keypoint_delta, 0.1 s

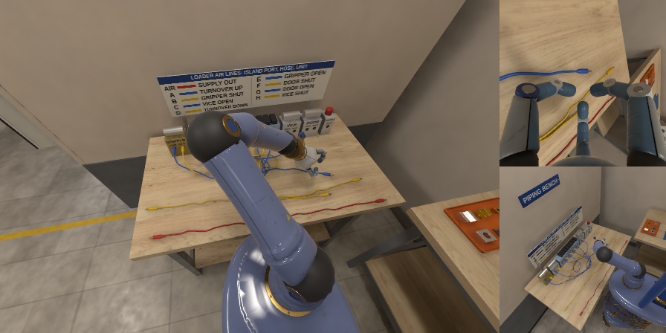R 278 616 490, 65 73 23, 65 -38 -66, 25, tips 0 -20 133, 18 10 132, -18 10 132. Base. Head -12 52. Camera 711, 0 79 62, 100 0 0

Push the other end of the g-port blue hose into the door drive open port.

R531508507486518477480523458t500500500i500500500m500500500 B500500500
